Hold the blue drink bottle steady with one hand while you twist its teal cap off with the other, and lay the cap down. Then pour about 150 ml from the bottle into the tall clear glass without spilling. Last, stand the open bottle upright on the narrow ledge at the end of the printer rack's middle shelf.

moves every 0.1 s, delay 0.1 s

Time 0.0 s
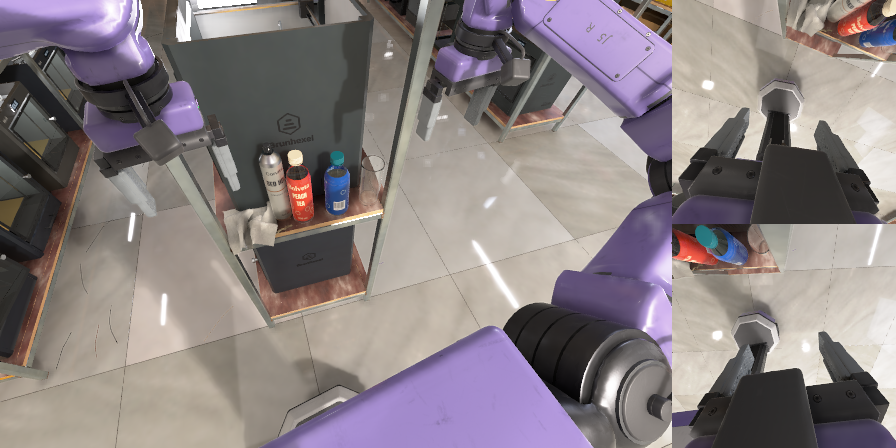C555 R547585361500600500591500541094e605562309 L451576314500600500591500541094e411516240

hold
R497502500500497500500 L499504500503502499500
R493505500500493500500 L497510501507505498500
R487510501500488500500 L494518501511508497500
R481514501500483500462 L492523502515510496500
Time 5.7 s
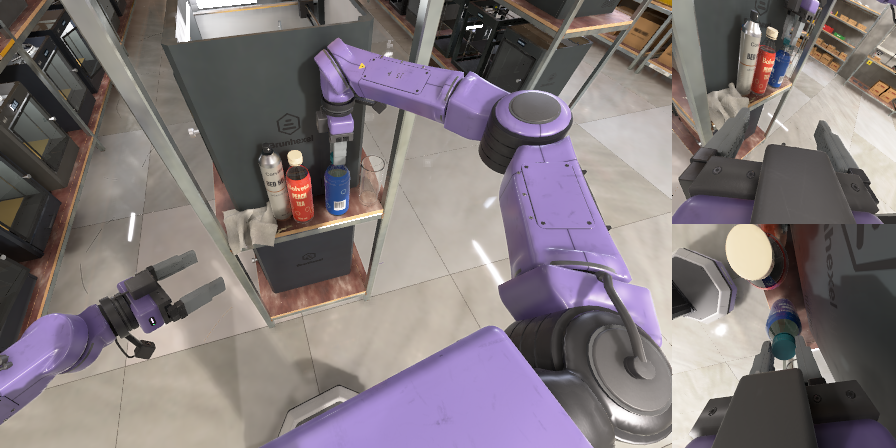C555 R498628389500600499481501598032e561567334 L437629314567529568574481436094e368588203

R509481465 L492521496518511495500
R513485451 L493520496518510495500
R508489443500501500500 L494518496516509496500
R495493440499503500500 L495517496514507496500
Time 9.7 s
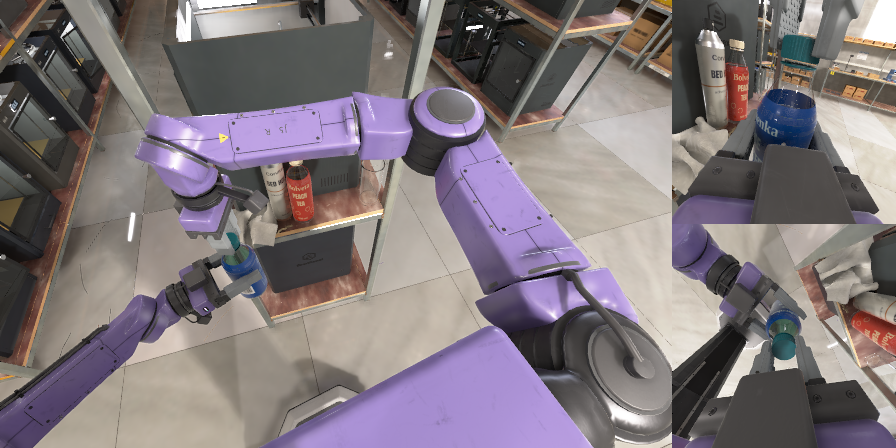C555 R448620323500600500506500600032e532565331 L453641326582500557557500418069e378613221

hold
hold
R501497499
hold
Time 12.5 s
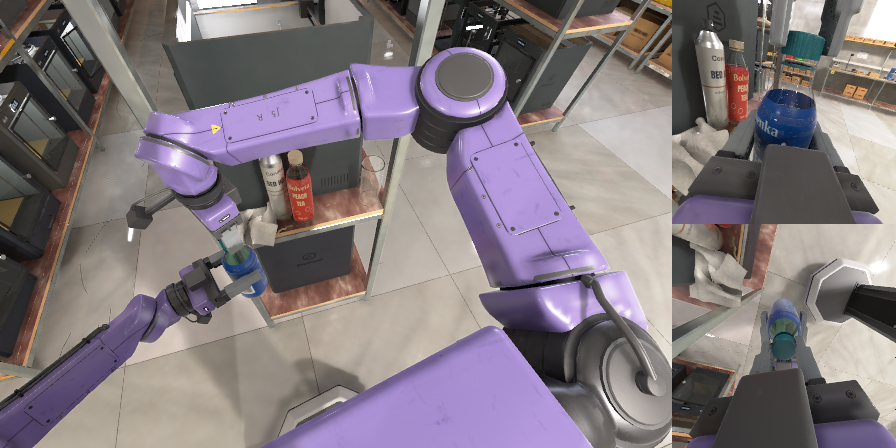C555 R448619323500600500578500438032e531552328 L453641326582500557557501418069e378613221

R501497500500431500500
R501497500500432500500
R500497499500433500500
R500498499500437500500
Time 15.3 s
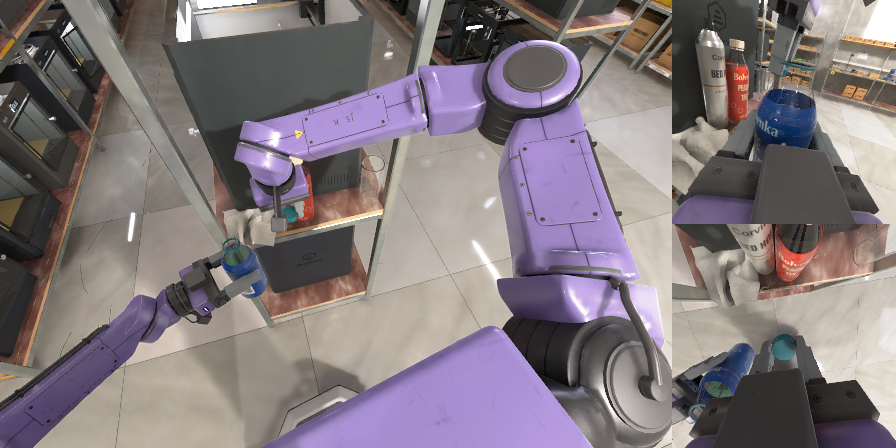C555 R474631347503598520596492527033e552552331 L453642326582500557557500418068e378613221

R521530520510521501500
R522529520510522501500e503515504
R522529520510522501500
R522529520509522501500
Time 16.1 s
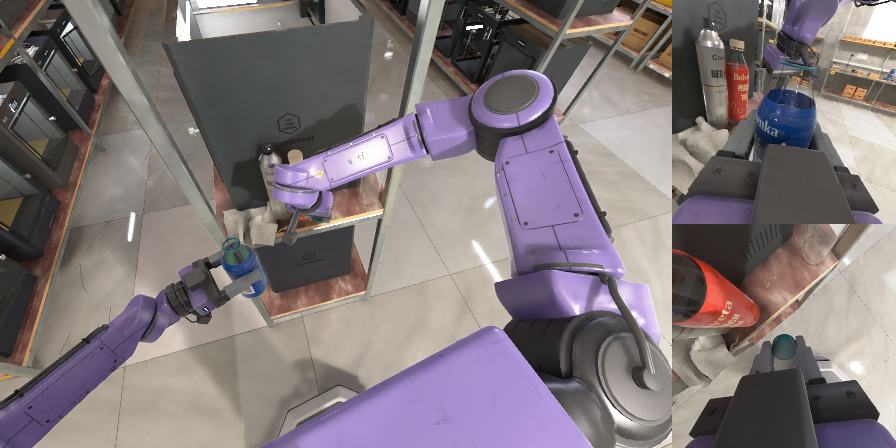C555 R489651362516592537596494474033e554561333 L453641326582500557557500418068e378613221

R527532526509521500500
R529531533508518500500
R530530538506513501500
R529525540504507501500
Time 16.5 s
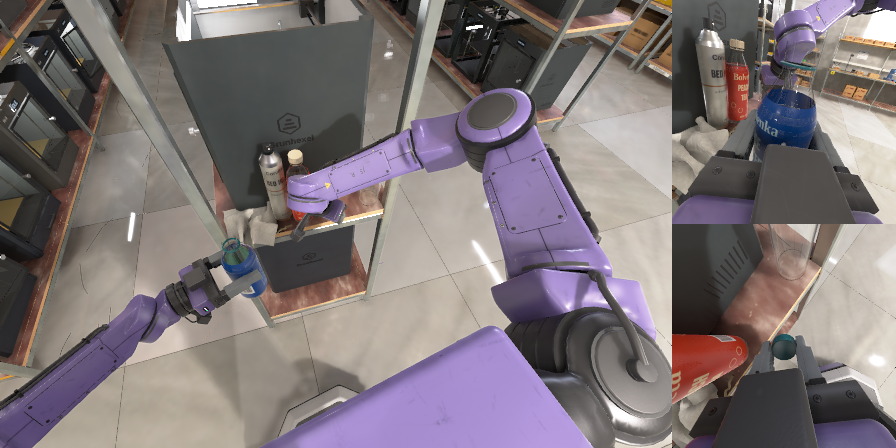C555 R497661370524588541588497453033e553567335 L453641326582500557557500418068e378613221

R527521538
R522517532501501500500
R518515526
R512514518
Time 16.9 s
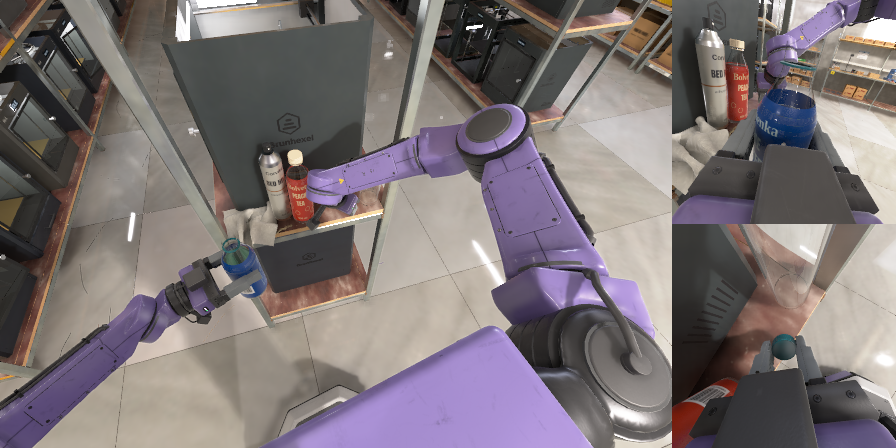C555 R507670384527587542585500447033e555573335 L453641326582500557557500418068e378613221

R507513512
R505512508
R504510507500500500511
R504507505
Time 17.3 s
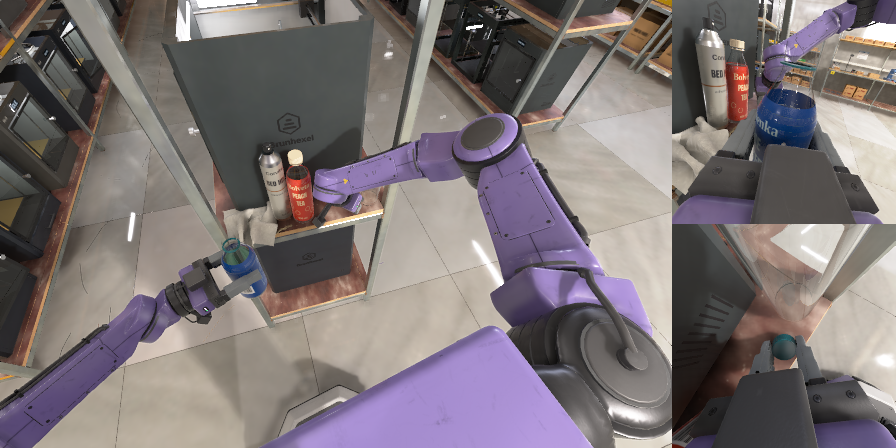C555 R510675389527587542585500447033e555577335 L453641326582500557557500418068e378613221

hold
hold
hold
hold
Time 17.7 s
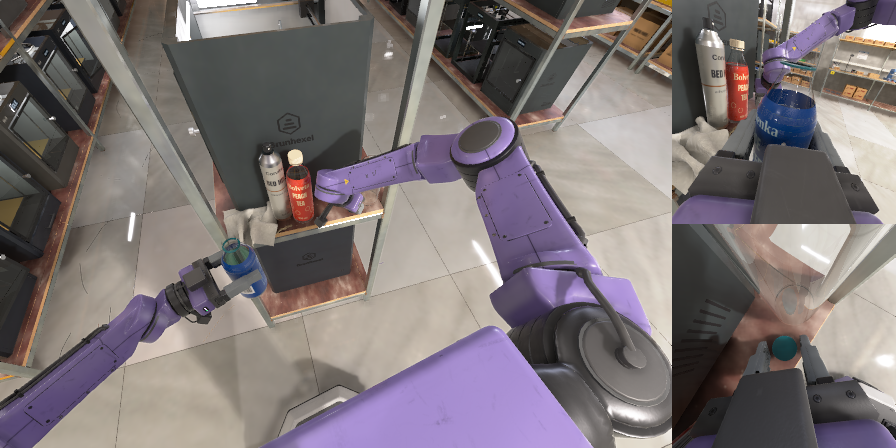C555 R510676390527587542585500447044e555578335 L453641326582500557557500418068e378613221

R497491494e504498500
R494482488e507490500
R487475478
R481474469
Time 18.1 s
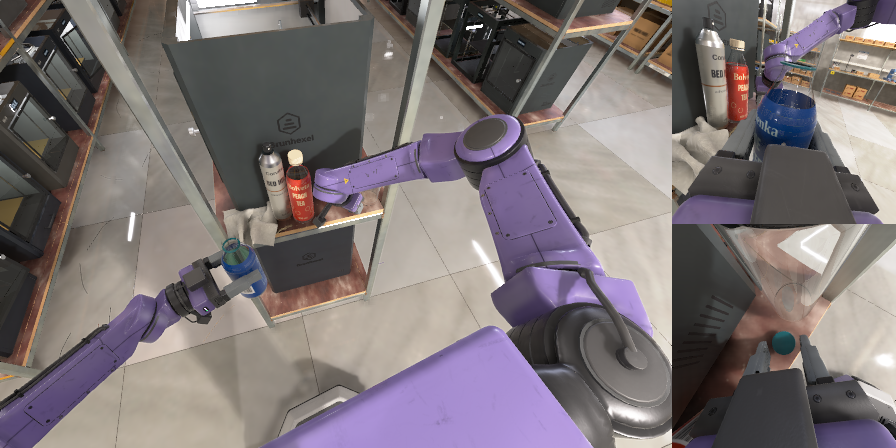C555 R509673387527587542585500447044e556577335 L453642326582500557557500418068e378613221

R474476458501498501500
R470479453503496501500
R471483456506491503500
R475487463509486504500
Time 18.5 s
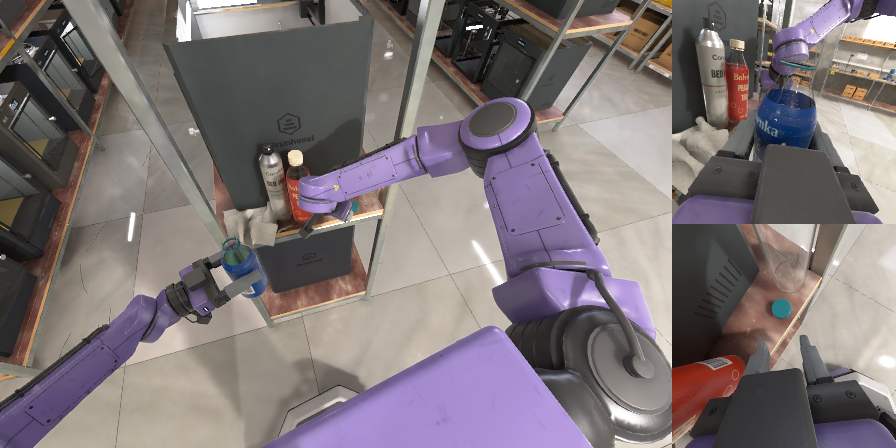C555 R500665374524586545587502450044e555571335 L453642326582500557557500418068e378613221

R482492473510483505500
R486495480511481505500
R488496485511481506500
R488496486511481506540e508499499
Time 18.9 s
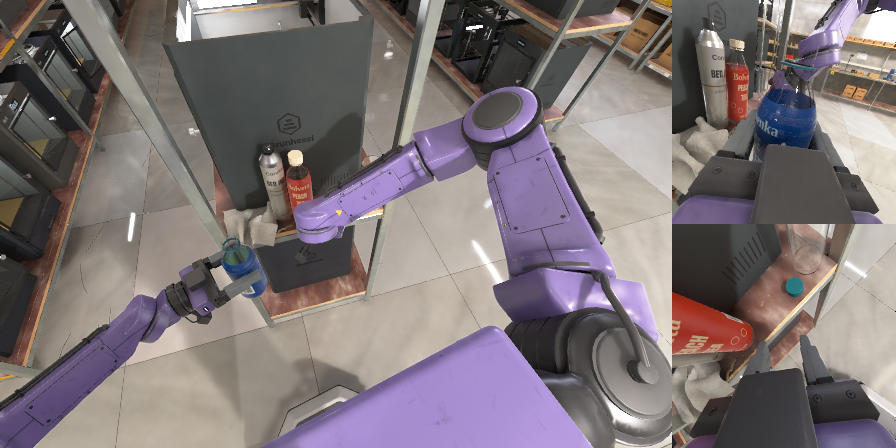C555 R494662365511581557594511466044e555567334 L453642326582500557557500418068e378613221

R488496485511481506540e508501499
R488495485511481506538e506501499
R488495484512481506500e506500500
R488495484512481506500
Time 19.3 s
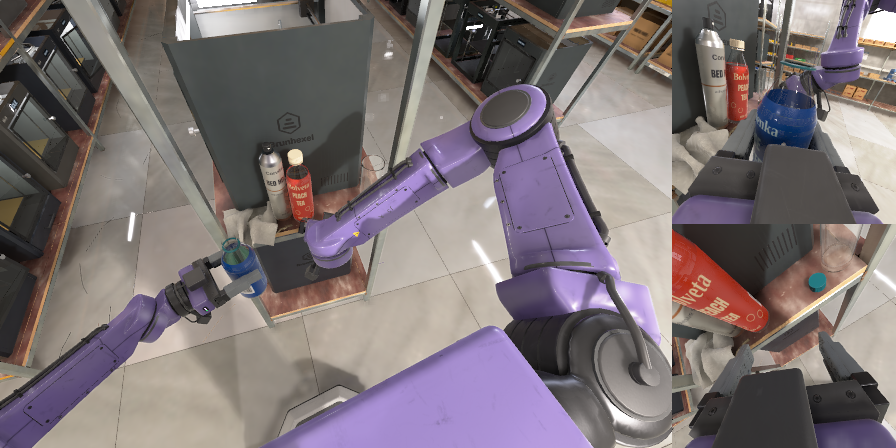C555 R489660360489572569597521494094e558566334 L453641326582500557557500418068e378613221

R488496484511481506500
R488496484511481506500
R488495484511481506500
R488495483512481506500
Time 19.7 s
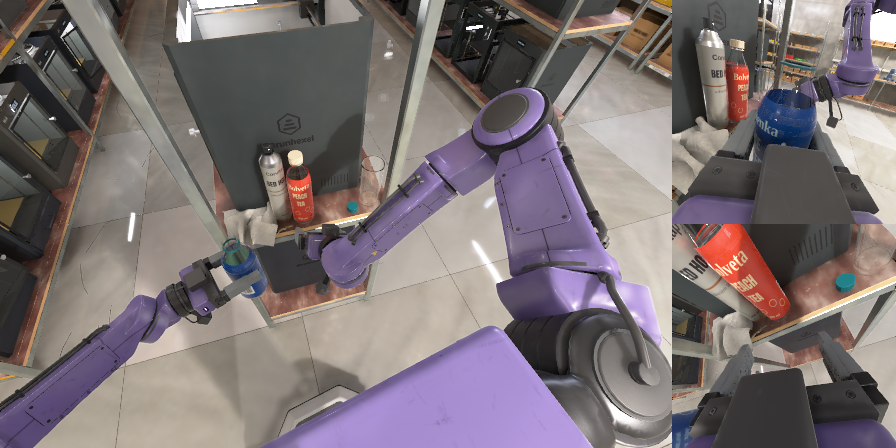C555 R485659354467560573594528519094e559567334 L453642326582500557557500418068e378613221

R488495482512481506500
R488495482512481506500
R488495481511481506500
R488495481511481506500e505510500
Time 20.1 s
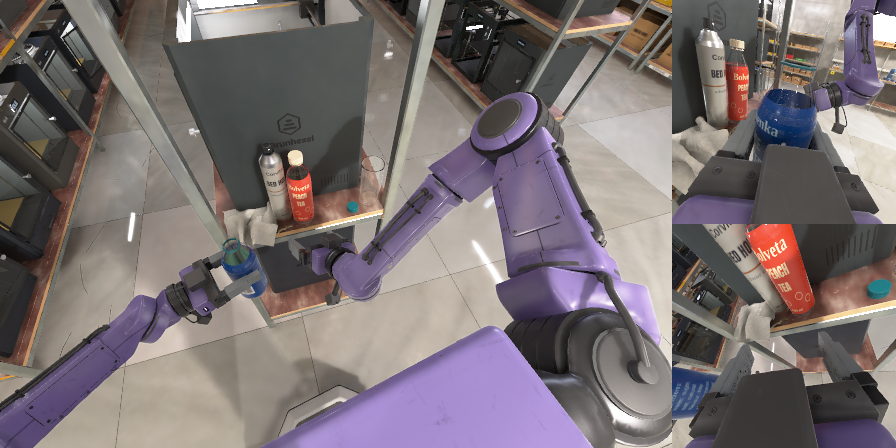C555 R481657348447547571585529544094e560568334 L453642326582500557557500418068e378613221

R488495481512481506500
R489495482512481506500
R489495481512481506500
R489495481511481506500
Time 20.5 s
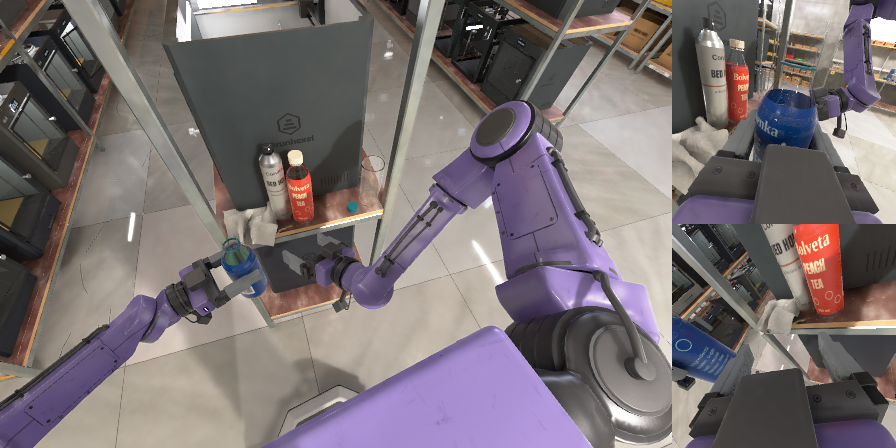C555 R477656342429534562570527566094e561571334 L453642326582500557557500418068e378613221

R489495480511481506500
R489495480511481506500
R490495479512481506500
R490496479512481506500
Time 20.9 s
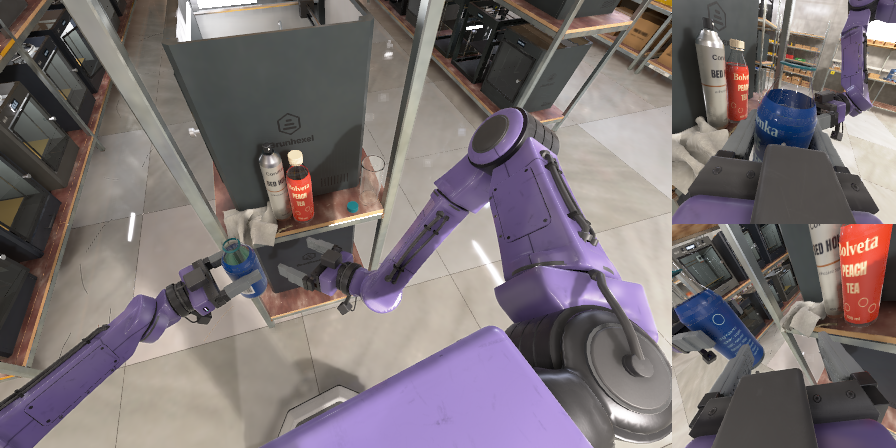C555 R473654335415521548552521583094e561574334 L453642326582500557557500418068e378613221

R490496479512481506500
R490496479511481506500
R491495479511481506500
R490496479511481505500
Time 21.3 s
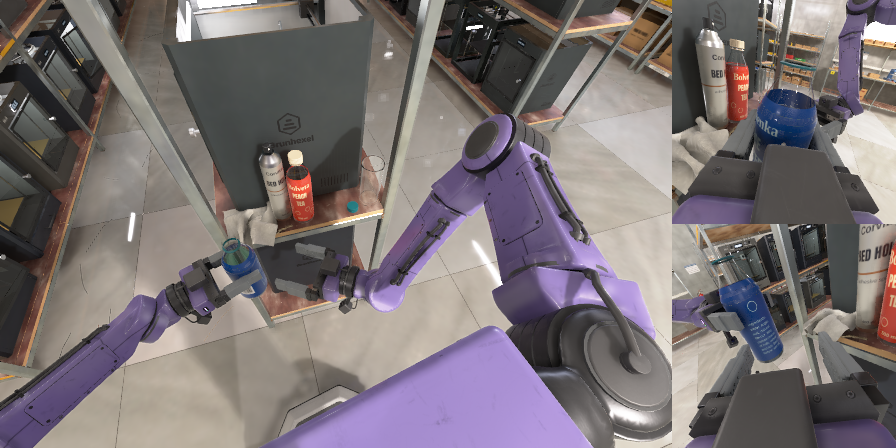C555 R470653329406510532533513594094e559576335 L453642326582500557557500418068e378613221

R485497481510483505500
R478497485509486504500
R467498493506491503500
R458498499
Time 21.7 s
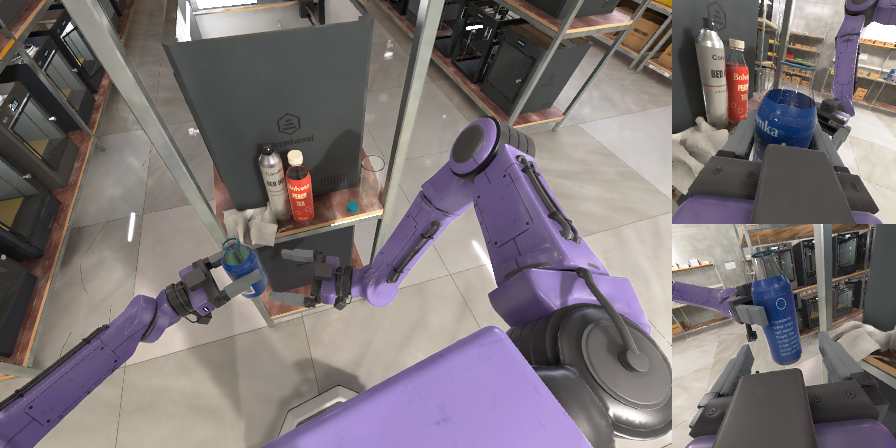C555 R463652322401501511511501599094e555578335 L453642326582500557557500418068e378613221

R455499502
R458500503
R465500503
R473499502
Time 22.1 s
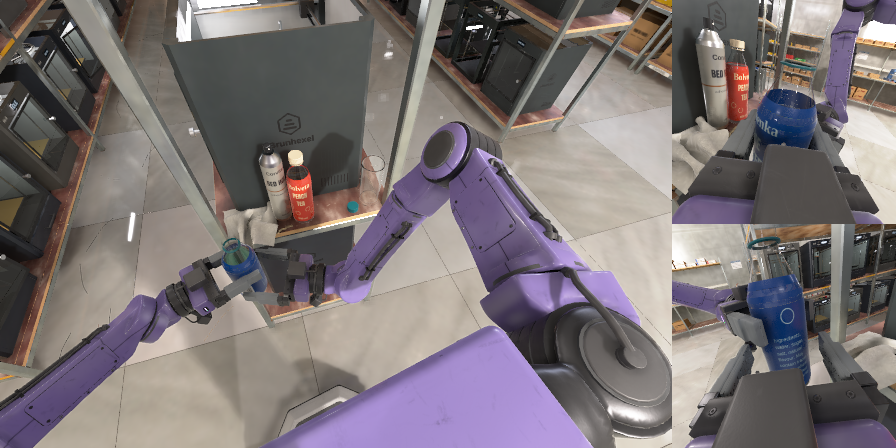C555 R449651323400500508508500600094e545579335 L453642326582500557557500418068e378613221

R484499501
hold
R498500500
R500500500500500500493
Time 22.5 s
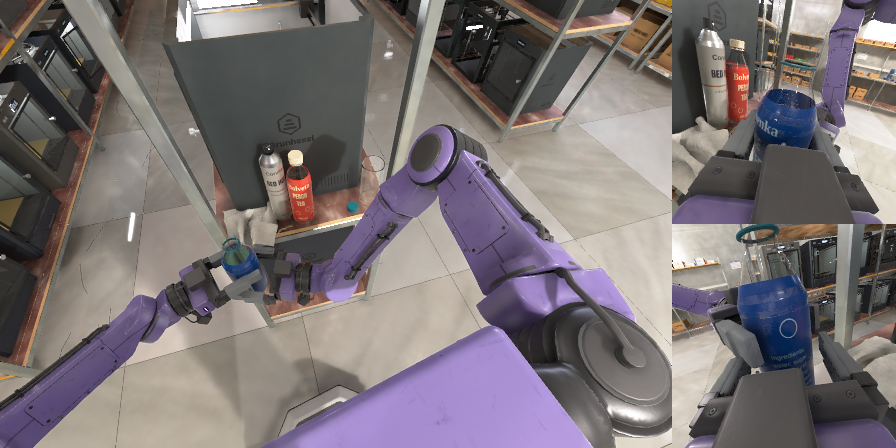C555 R443651323400500508508500600094e539580334 L453642326582500557557500418068e378613221

hold
hold
hold
hold
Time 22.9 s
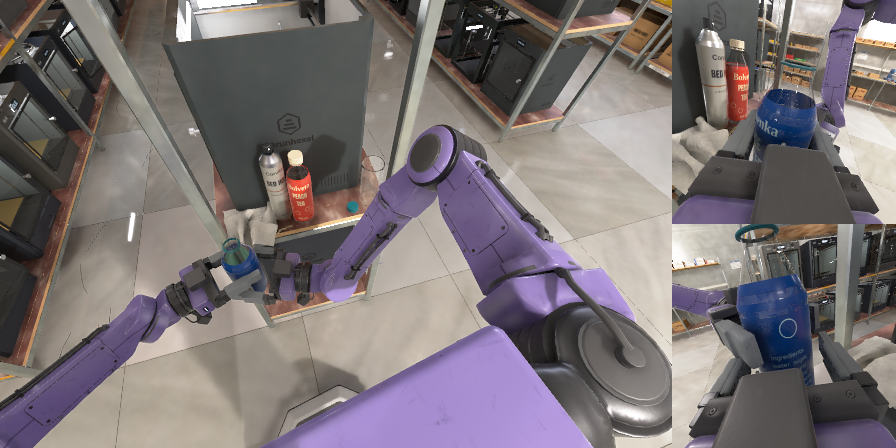C555 R443651323400500508508500600094e539580334 L453642326582500557557500418068e378613221

R501500499500500500493
hold
R500500499500500500493
hold
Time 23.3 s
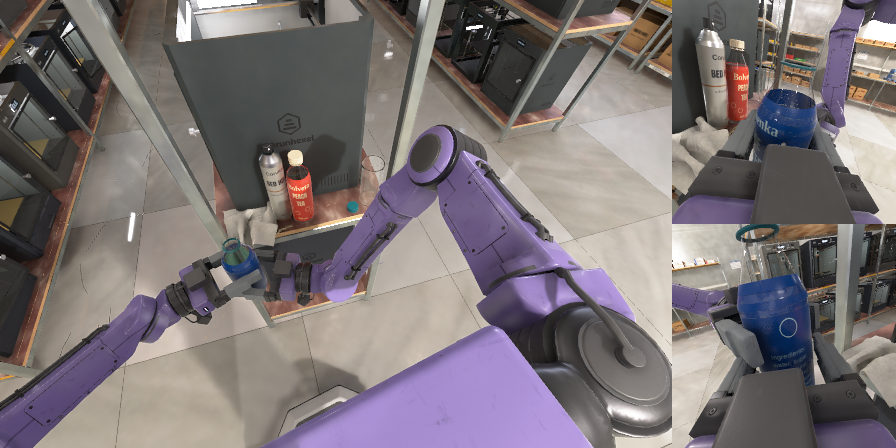C555 R443652323400500508508500600073e539580334 L453642326582500557557500418068e378613221

R500499500500500500493
hold
R500499499500500500493
hold
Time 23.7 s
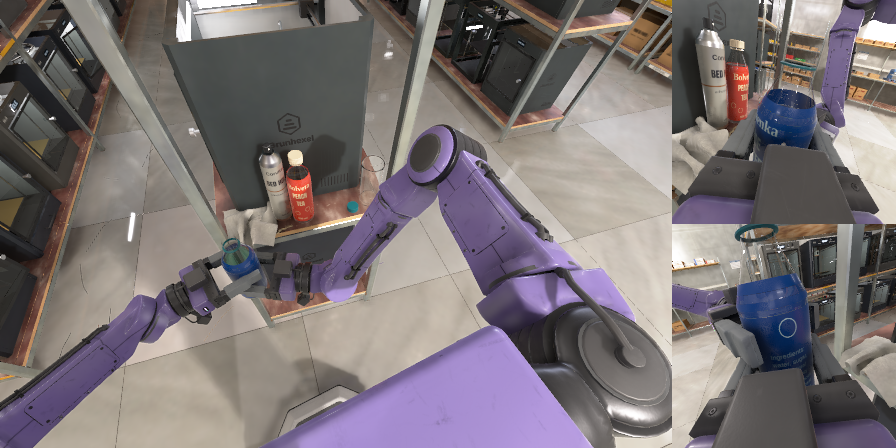C555 R443651323400500508508500600067e539580334 L453642326582500557557500418068e378613221

hold
hold
hold
L501499500500500500526
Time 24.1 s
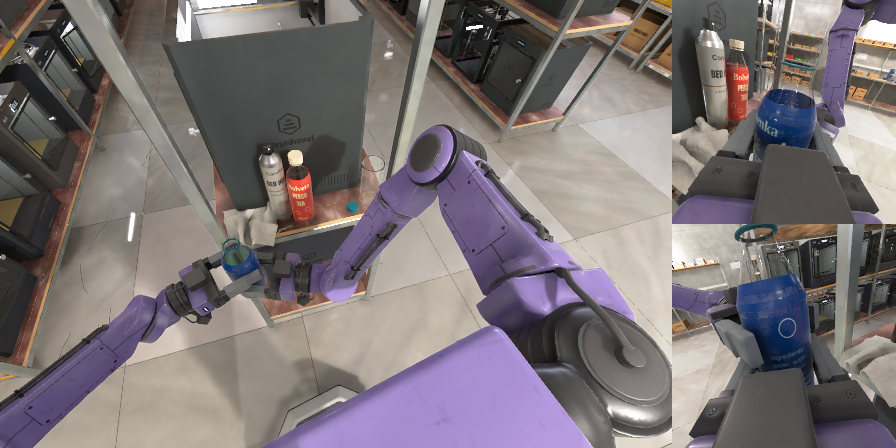C555 R443651323400500509509500600066e539580334 L453642326582500557557500418068e378613221

hold
hold
hold
L493500494
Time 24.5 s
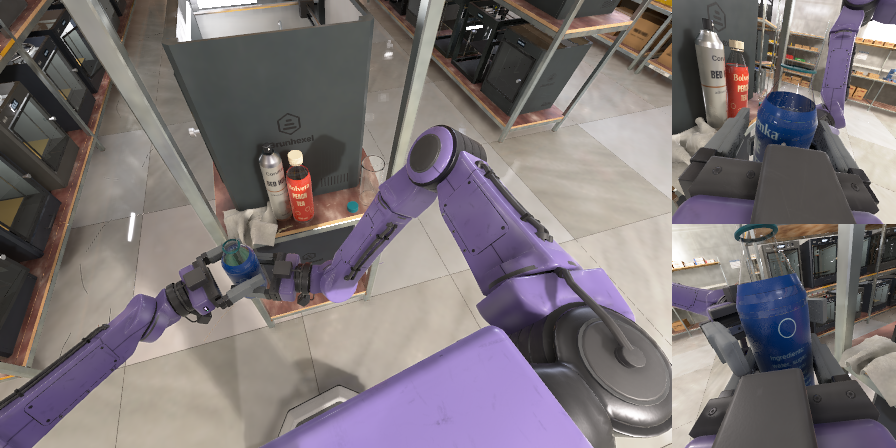C555 R443652323400500508508500600067e539580334 L453641326582500557557500418094e378613221

L481500486
L467503477500499501500
L458506471499498501500
L461516473498496503500
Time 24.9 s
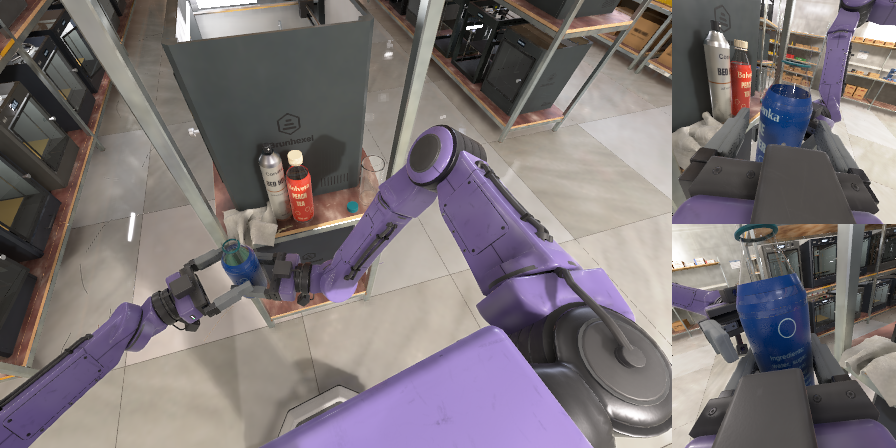C555 R443652323400500508508500600067e539580334 L446642321582501558558500418094e376611217

L471528481496492505500
R507499505499502500500e508502501 L483537490495490506500
R517498514496506501500 L490538496494490507500
R529498525493511502500 L494530498495492506500
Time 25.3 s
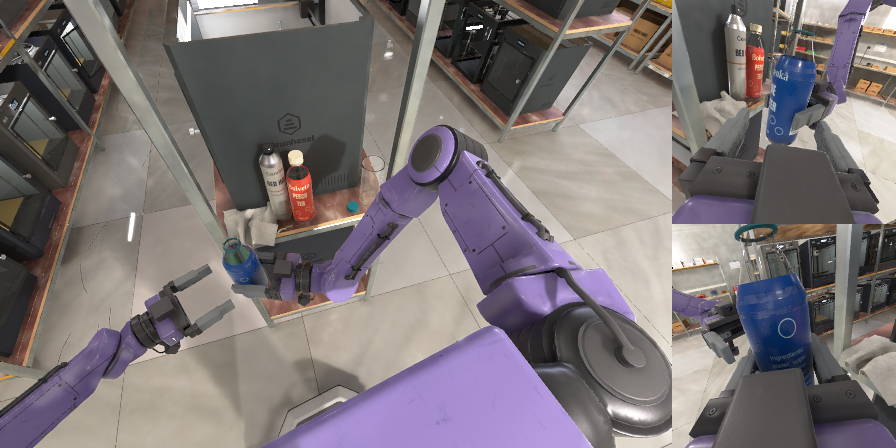C555 R443652323400500509509500600067e540580334 L436650315577507564564500423094e374608208

R539497533490515502500 L497517499
R545497538488517503500
R548496540488518503500
R549497541487519503500
